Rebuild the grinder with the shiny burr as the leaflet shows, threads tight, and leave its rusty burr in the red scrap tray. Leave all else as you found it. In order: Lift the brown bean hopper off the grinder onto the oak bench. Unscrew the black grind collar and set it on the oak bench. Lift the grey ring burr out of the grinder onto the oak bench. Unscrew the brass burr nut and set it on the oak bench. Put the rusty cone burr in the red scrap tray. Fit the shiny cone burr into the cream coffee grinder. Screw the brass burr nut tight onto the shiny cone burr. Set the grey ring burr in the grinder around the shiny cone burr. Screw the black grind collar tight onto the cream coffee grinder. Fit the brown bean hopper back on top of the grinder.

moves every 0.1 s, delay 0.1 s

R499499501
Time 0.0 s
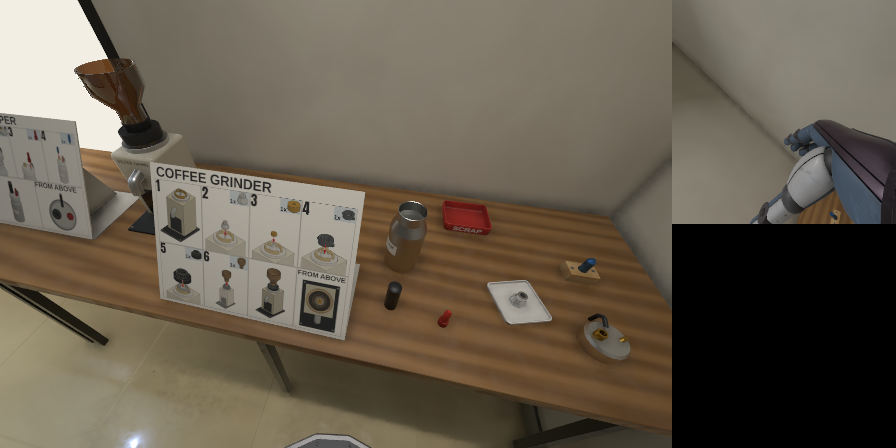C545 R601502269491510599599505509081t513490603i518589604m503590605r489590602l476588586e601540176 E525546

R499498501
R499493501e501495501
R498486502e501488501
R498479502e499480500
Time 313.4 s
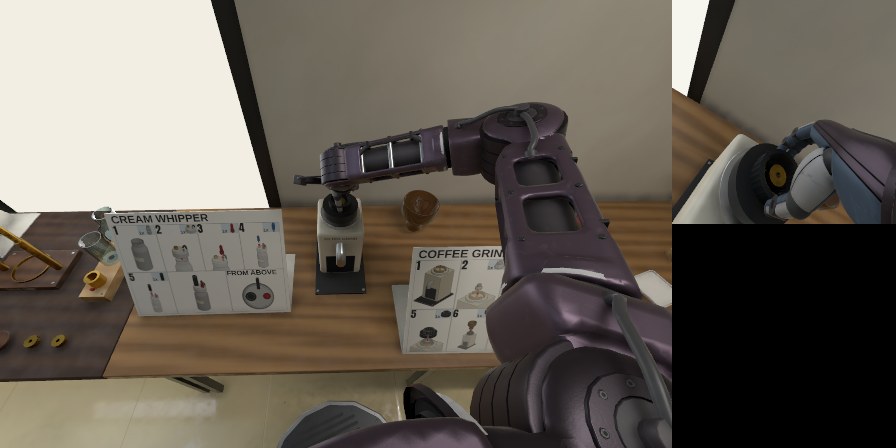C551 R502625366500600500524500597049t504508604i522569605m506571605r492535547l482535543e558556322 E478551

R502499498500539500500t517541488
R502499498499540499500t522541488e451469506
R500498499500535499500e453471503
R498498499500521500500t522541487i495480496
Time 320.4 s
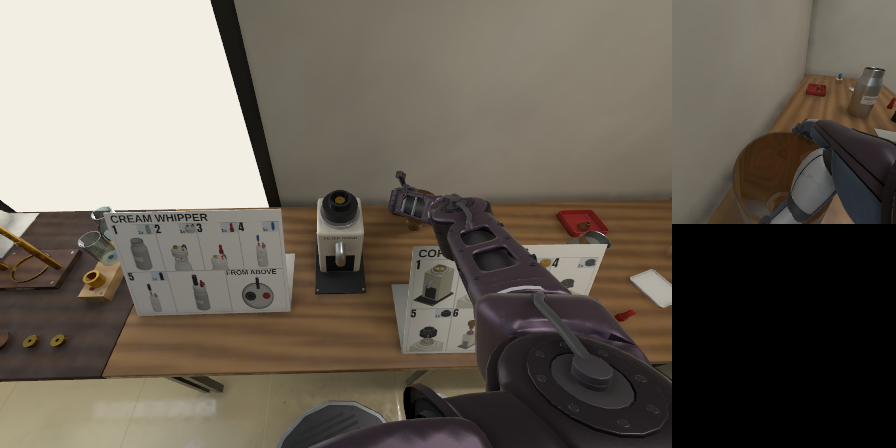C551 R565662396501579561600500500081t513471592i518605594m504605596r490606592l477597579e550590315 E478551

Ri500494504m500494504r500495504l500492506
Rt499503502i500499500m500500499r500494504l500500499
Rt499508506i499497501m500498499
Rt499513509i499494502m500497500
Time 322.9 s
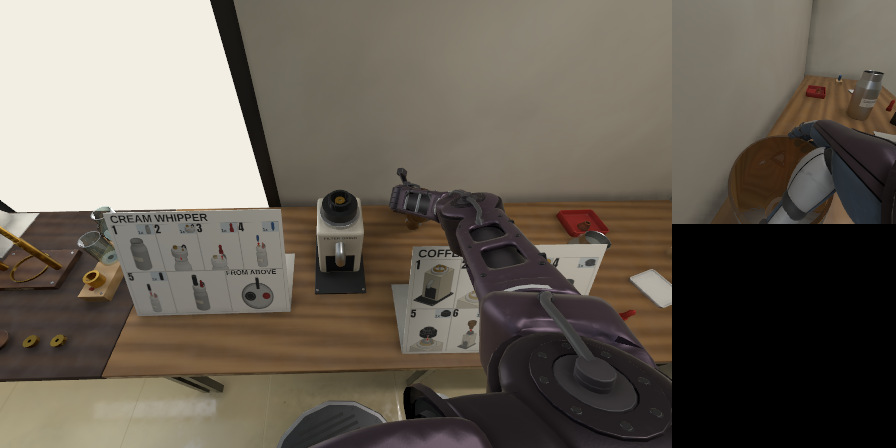C551 R566659396501579561600500500081t513480598i518598599m503598601r489595600l476589585e553588315 E478551

R499495498
R499491498
R498483498500499500500t497507502i498486505r501495502
R496476497500497500500
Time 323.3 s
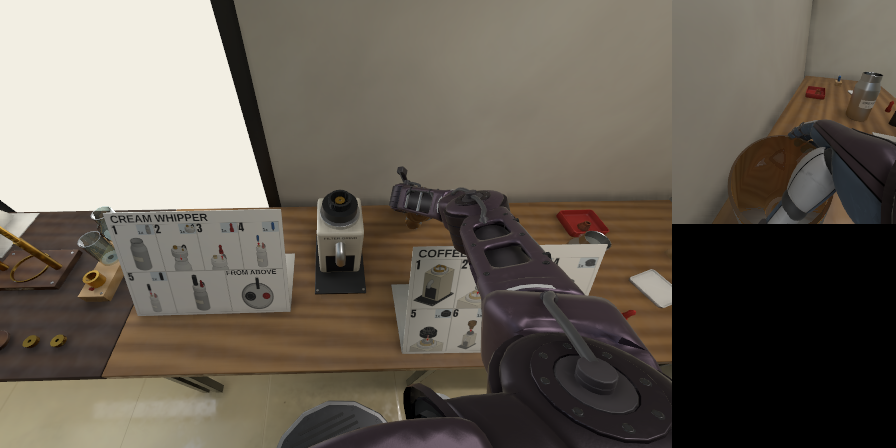C551 R565656396500579561600499500081t514481598i518598599m503598601r489595600l476589585e556585315 E478551

R491468494500494500500
R485462491500491500500i499485505r501494502e536478493
R479456489501487501500e537479489
R475452487501483500500
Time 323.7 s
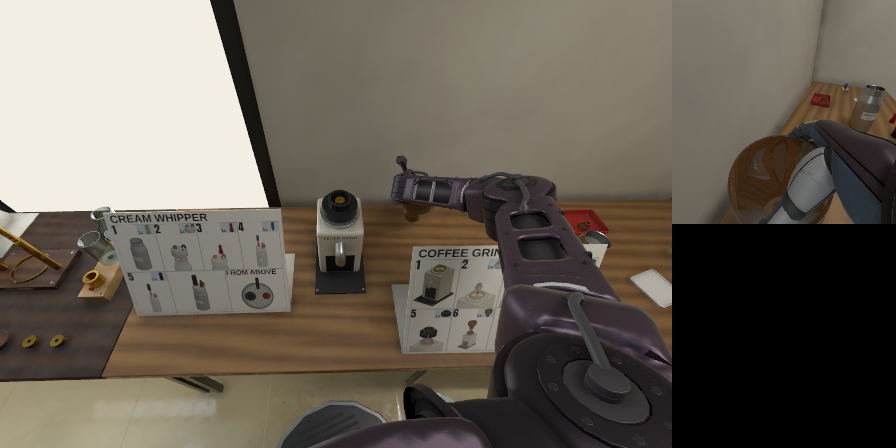C551 R561645394495579561600499509081t514481598i518598599m503598601r490595600l476589585e565578314 E478551

R472451486501482500500
R471453486500482500500
R471452487500482500500
R472452486500481500500m502491502r501493502
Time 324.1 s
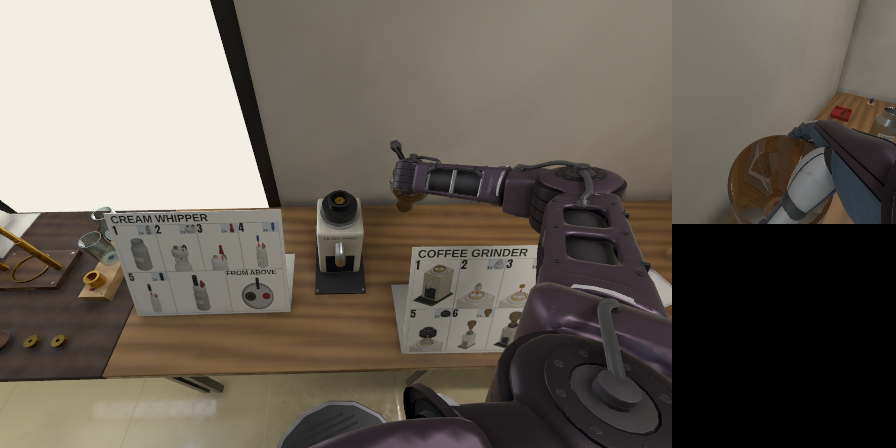C551 R550627389481579559595499532081t514481598i518598599m503598601r490595600l476589585e577570310 E478551

R472452486500481500500e517478491
R472453486500482500500e513477493
R472453486500482500500e511479493
R471454486499482500500
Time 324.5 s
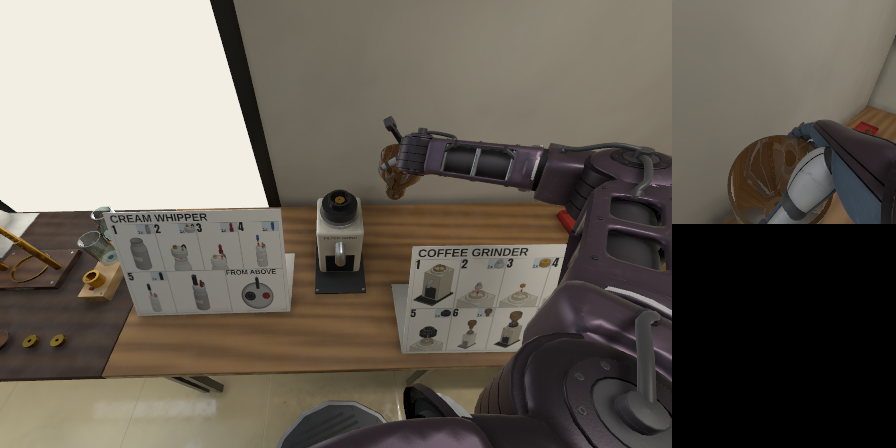C551 R537605383465579551582499557081t514481598i518598599m504598601r490594600l476589585e585559306 E478551

R470456486500482500500
R468462485500482500500i498484505r501492503
R463472483500482500500
R458482481500482500500
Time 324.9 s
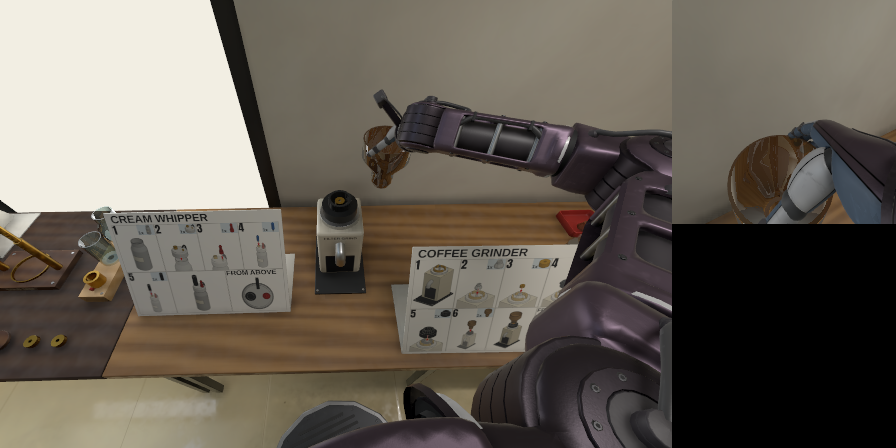C551 R524591377454579540565499576081t514481598i518598599m504598601r490594600l476589585e586555305 E478551

R454492479500482500500
R453498478500483501500r501491503e489498510
R459504480500486501500e488499510
R468506484500489500500e490500508
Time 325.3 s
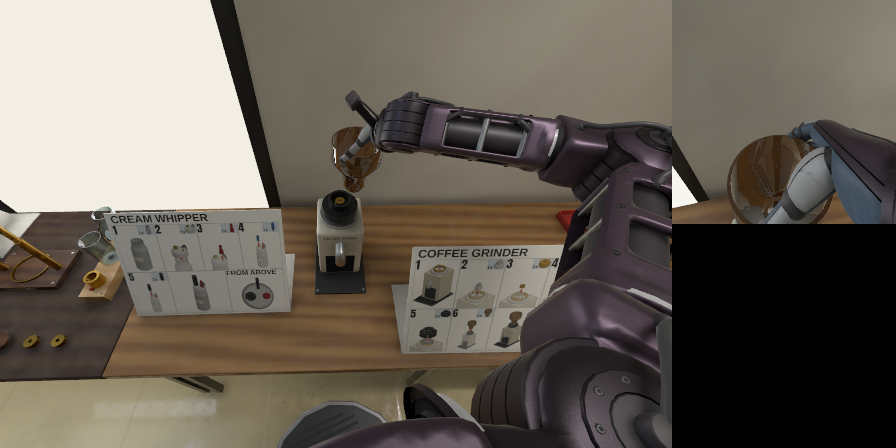C551 R508589369446579530549500587081t514481598i518598599m504598601r490594601l476589585e583555308 E478551

R481508490500493500500
R490506495500496500500
R496504497i499483505m501491502r501491503
hold
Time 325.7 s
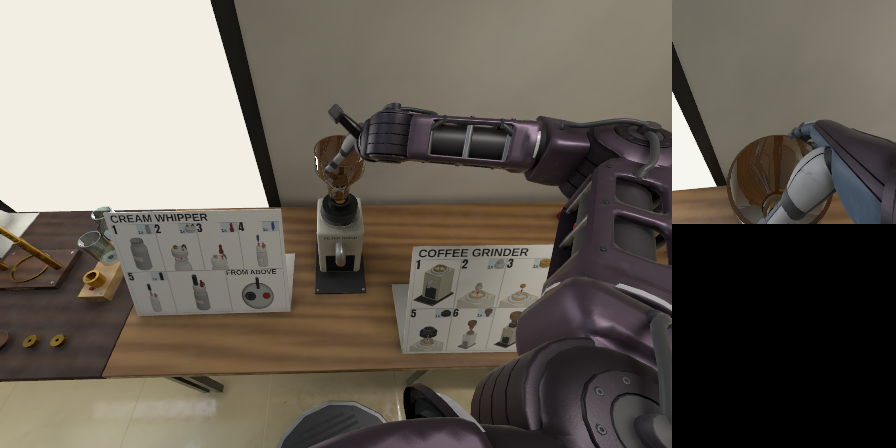C551 R501592366444579525541500591081t514481598i518597599m504598601r490594601l476589585e580555310 E478551

hold
hold
R500500500
R501500500
R502502501
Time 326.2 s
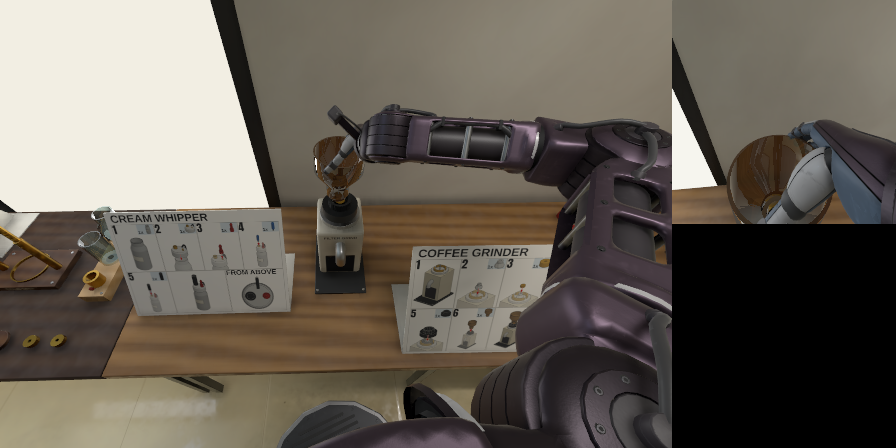C551 R501592366444579525541500591081t515481598i518597599m504597601r490594601l476589585e580555310 E478551

R503503500
R502504500
R501504500
R500505500
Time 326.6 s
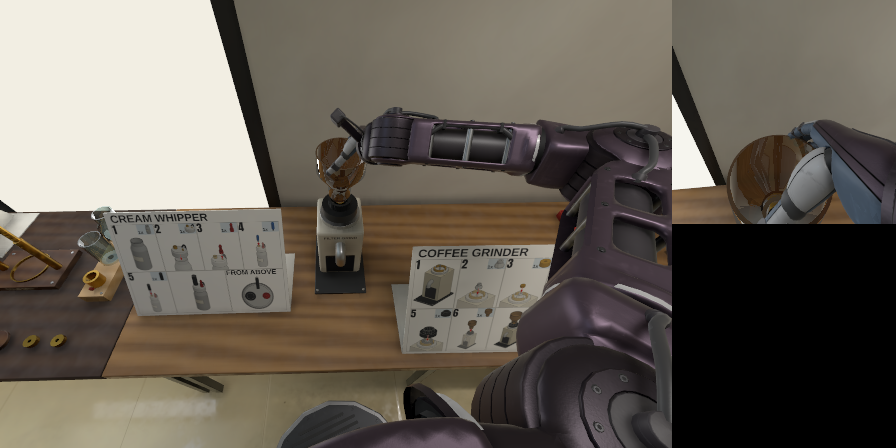C551 R502594367444579525541500591081t515481598i518597599m504597601r490594601l476589585e580556310 E478551

R500504499
R500503499
hold
hold
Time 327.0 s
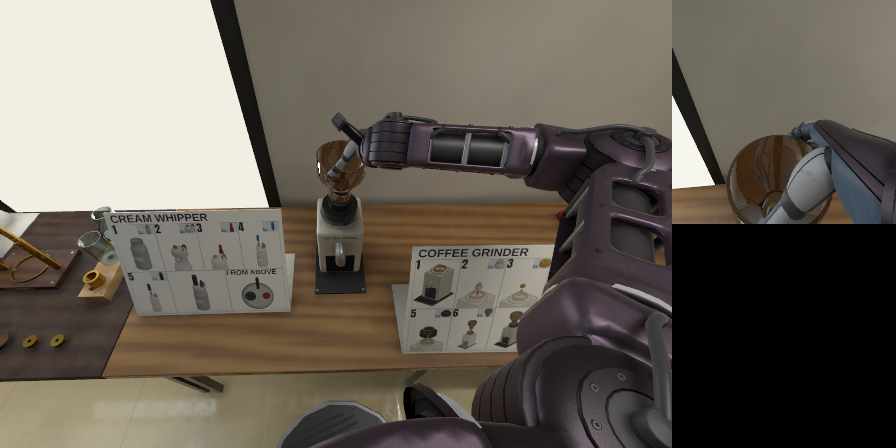C551 R503595367444579525541500591081t515481598i518597599m504597601r490594601l476589585e580556310 E478551

R499500498
Rt495507502r501492502
hold
hold
hold
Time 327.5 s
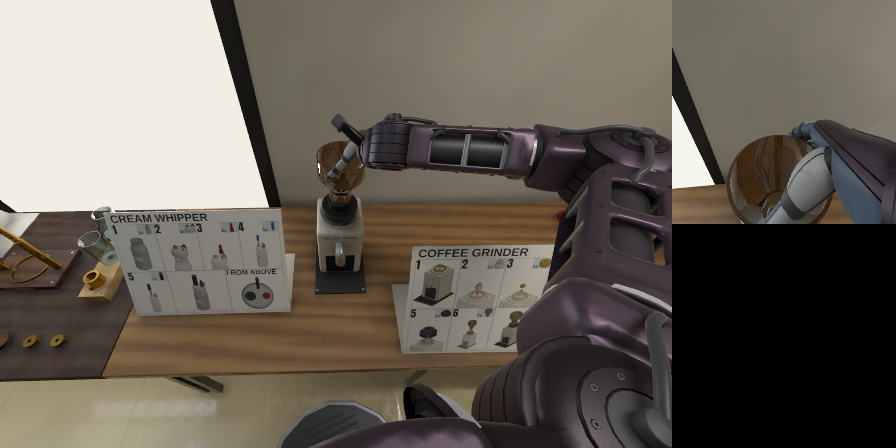C551 R503596367444579525541500591081t514481598i518597599m504597601r490594601l476589585e580556310 E478551

R499500499
R499501499
R500503499
R500504499
R500504499
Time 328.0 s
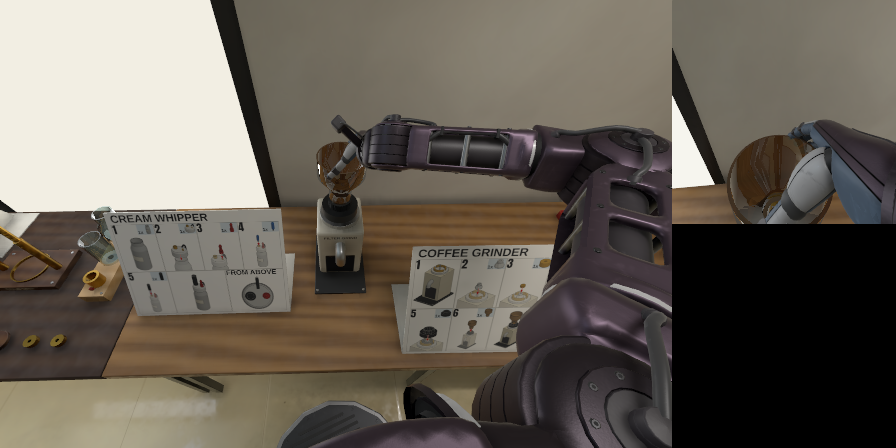C551 R502596367444579525541500591081t514481598i518597599m504597601r490594601l476589585e580557310 E478551

R499503499
hold
hold
hold
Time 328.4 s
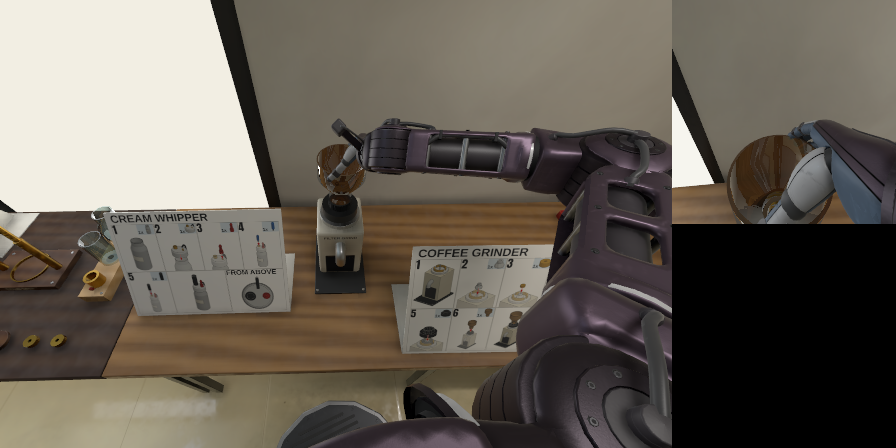C551 R503598367444579525541500591081t514480598i518597599m504597601r490594601l476589585e580557310 E478551

Rt498504502i499492503m501495501r501495501
Rt499500500i500500501m500500501r499500500
R499499499t500498499i500502499m500502499r500502499l500502499
Rt503496497i500503497m500504497r500504498l500504497
Rt499492494i500509492m500510491r500515489l499510491
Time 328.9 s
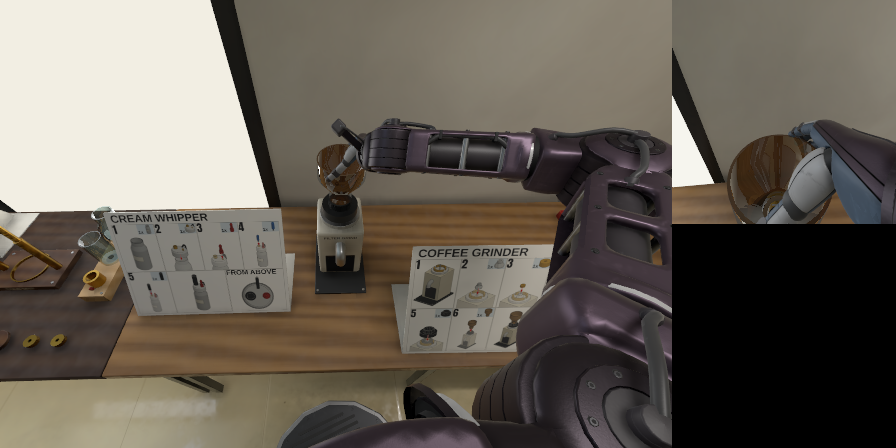C551 R503598367444579525541500591081t516477597i519600598m504600600r489596600l476591584e580557310 E478551

Rt495489488i499512489m500512489r500513490l498513489
Rt496493492i499508493m500508492r500508493
Rt498497496i499503498m500503497r500505495l499506494
Ri500500501r500503497l499503496
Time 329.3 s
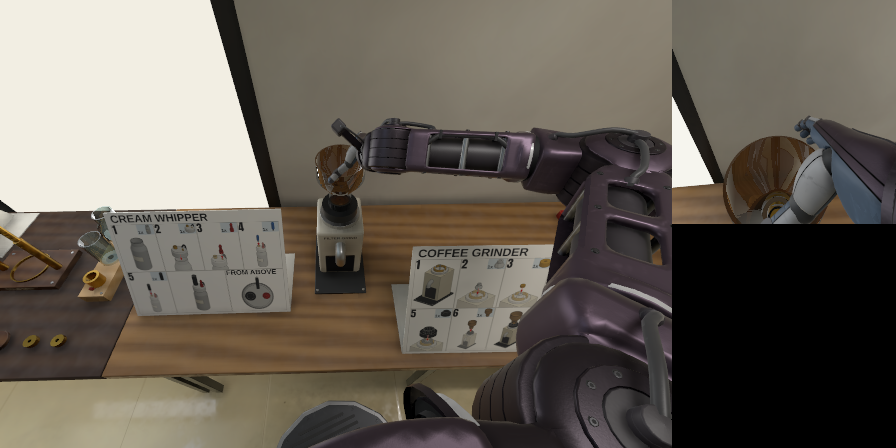C551 R503598367444579525541500591081t513469588i518611589m503611590r489609590l474603572e580557310 E478551

hold
hold
hold
R500497499
R500494498
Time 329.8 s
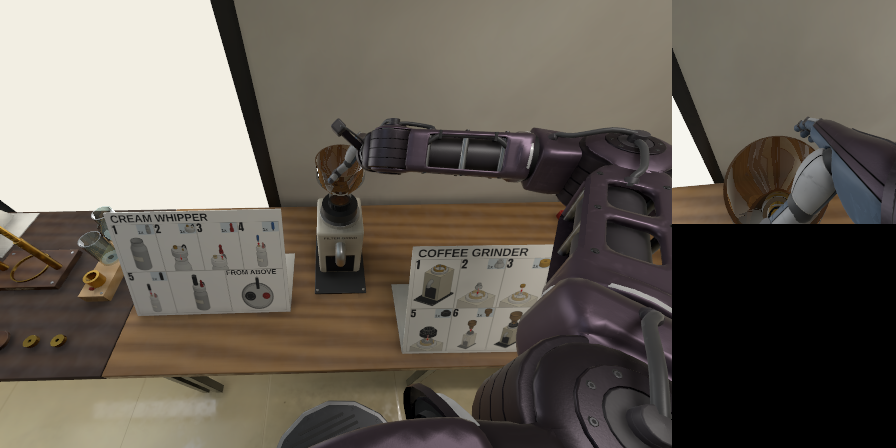C551 R502598367444579525541500591081t513469588i518610590m503611590r489611587l474603572e580557310 E478551

R501489498
R503483497
R504476497
R504471496
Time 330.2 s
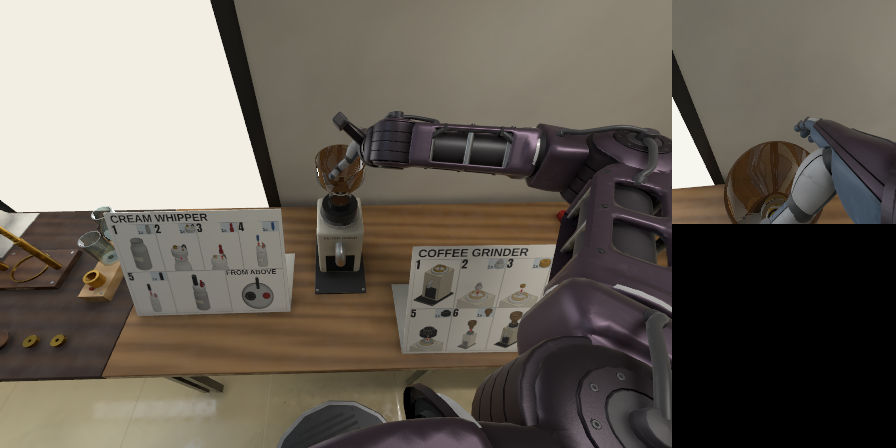C551 R504593366444579525541500591081t513469588i518610590m503611591r489611587l474603572e582555309 E478551

R505469496
R506467496e508485493
R508465495
R510464494
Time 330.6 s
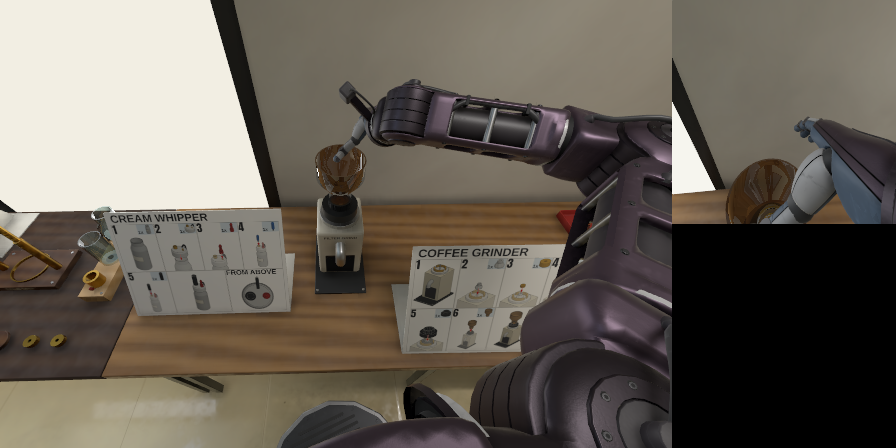C551 R506582365444579525541500591081t513469588i518610590m503611591r489611587l474604572e583551307 E478551

R510468494
R508476495
R504486496
R501494498
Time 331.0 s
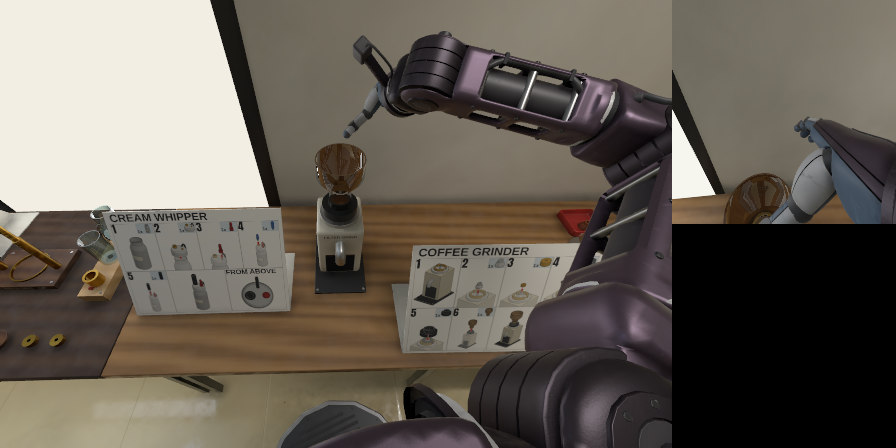C551 R510568364444579525541500591081t513469588i518610590m503611591r489611587l474604571e586546304 E478551

hold
hold
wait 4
R498500500
hold
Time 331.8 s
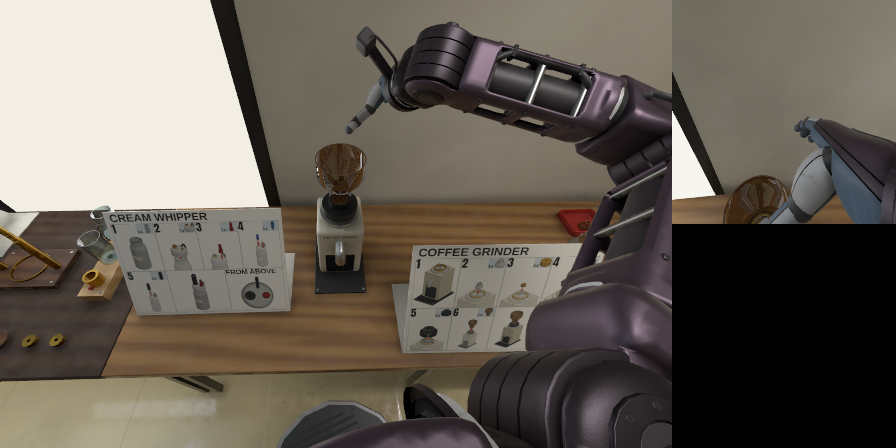C551 R510567363444579525541500591081t513469588i518610590m503611591r489611587l474604571e586546304 E478551

hold
hold
hold
hold
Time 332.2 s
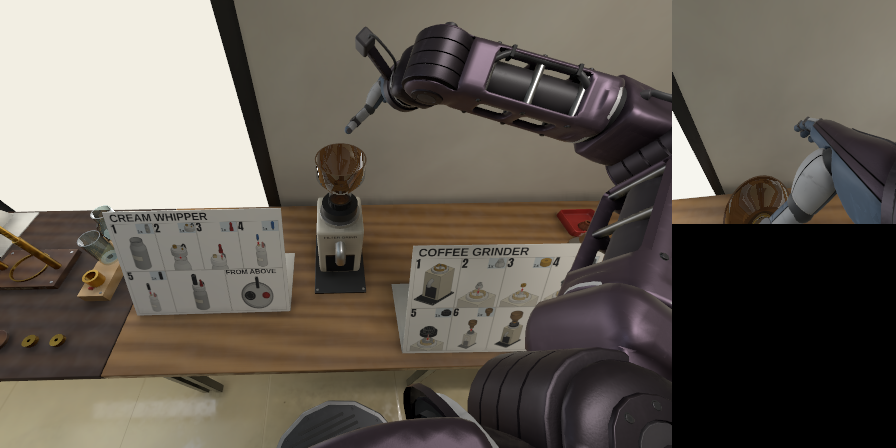C551 R510568364444579525541500591081t513469588i518610590m503611591r489611587l474604571e586546304 E478551

hold
hold
hold
hold
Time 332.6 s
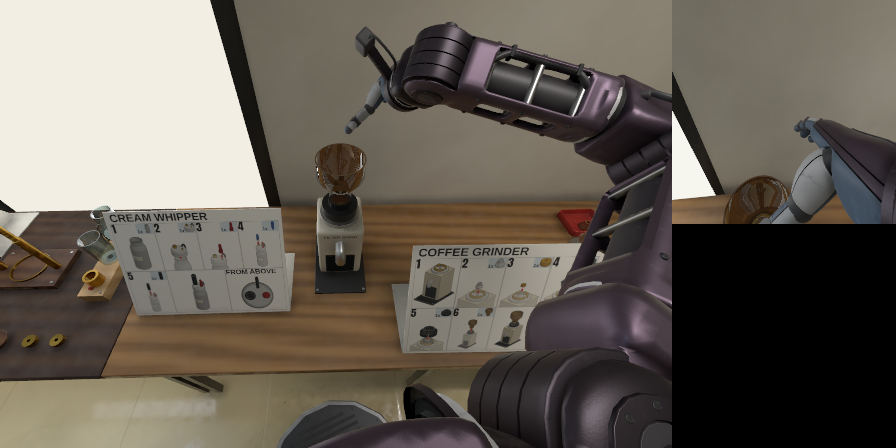C551 R510568364444579525541500591081t513469588i518610590m503611591r489611587l474604571e586546304 E478551

done
